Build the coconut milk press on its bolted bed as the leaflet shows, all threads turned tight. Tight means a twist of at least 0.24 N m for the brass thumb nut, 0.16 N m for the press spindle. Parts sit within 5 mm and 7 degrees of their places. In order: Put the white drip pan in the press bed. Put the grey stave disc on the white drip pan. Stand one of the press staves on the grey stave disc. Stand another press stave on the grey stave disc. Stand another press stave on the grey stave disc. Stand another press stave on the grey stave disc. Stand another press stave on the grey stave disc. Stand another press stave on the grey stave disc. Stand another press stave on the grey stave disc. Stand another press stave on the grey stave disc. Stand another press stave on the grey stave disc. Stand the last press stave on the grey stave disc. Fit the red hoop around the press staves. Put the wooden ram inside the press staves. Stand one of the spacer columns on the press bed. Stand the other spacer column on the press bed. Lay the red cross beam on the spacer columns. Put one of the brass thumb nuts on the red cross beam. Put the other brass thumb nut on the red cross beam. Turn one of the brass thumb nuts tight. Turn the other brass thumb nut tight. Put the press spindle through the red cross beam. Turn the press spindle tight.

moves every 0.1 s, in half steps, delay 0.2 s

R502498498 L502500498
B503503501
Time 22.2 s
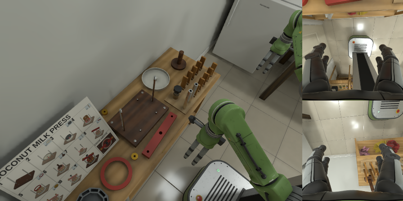C558 R666675427500600500433500426126t518426647i518574647m482574647r482426647e668635354 L559675310500600500567500574126t518574647i518426647m482426647r482574647e604638253

B510509502
B519518504
B529527506
B537535508
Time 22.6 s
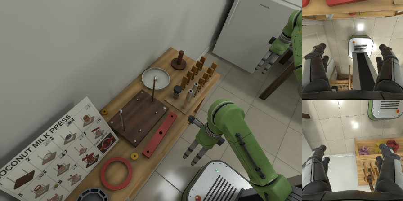C558 R663675427499600500433499425126t518426647i518574647m482574647r482426647e666635354 L557675309499600500567501575126t518574647i518426647m482426647r482574647e602638253

L485504499 B543541509
R492500500 B546545510
B547545511
B546544511
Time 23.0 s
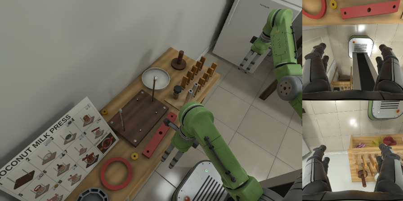C558 R637675427500600500435500424126t518426647i518574647m482574647r482426647e644635353 L533675306500600500565500576126t518574647i518426647m482426647r482574647e583638251

B544541510
B539537508
B532530507
B523522505
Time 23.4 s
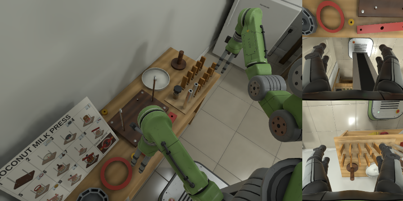C558 R606675425500600500437500422126t518426647i518574647m482574647r482426647e616635352 L506675302500600500563500578126t518574647i518426647m482426647r482574647e557638248

B513512503
hold
hold
hold
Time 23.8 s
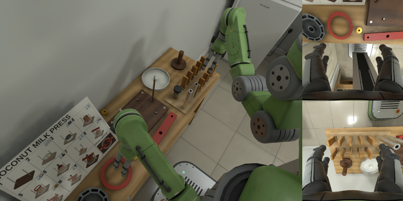C558 R591675424501600500438500421126t518426647i518574647m482574647r482426647e600635351 L493675300501600500562500579126t518574647i518426647m482426647r482574647e544638246

hold
hold
hold
hold
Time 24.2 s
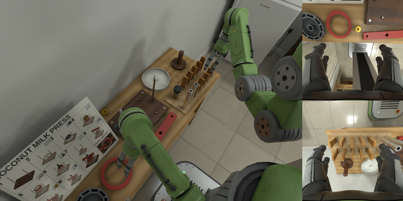C558 R594675425500600500438499421126t518426647i518574647m482574647r482426647e601635351 L496675300500600500562500579126t518574647i518426647m482426647r482574647e544638246

hold
hold
hold
R500508498e500508500 L502508498e498508500
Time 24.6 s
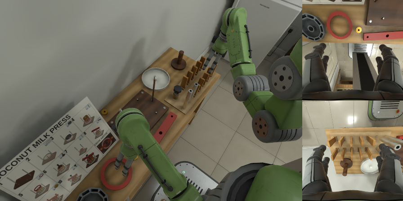C558 R593675425500600500438500421126t518426647i518574647m482574647r482426647e600635352 L494675300500600500562500579126t518574647i518426647m482426647r482574647e543638247

R498524498e500524500 L498526498e498524500
R500540498e500540500 L498542498e500540500
R500548498e500550500 L500550498e500550500
R502550498e500552500 L502550498e500552500
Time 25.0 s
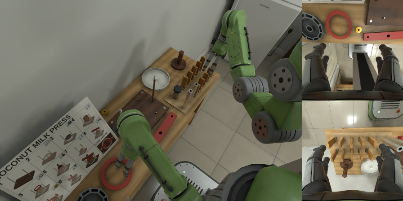C558 R593679425500600500438500421126t518426647i518574647m482574647r482426647e600637352 L495679300500600500562500579126t518574647i518426647m482426647r482574647e543640247

R502546498e500548500 L502546498e500548500
R502534498e500538502 L502534498e500536500
Re500520502 L502516498e500520500
hold
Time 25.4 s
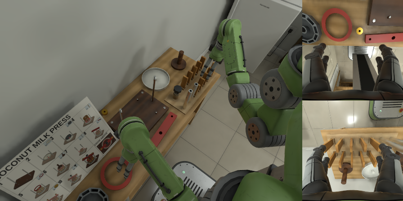C558 R593689425500600500438500421126t518426647i518574647m482574647r482426647e600648351 L494689300500600500562500579126t518574647i518426647m482426647r482574647e544651247

hold
R502500498
hold
hold
Rt500496498i500504498m500504498r500496498
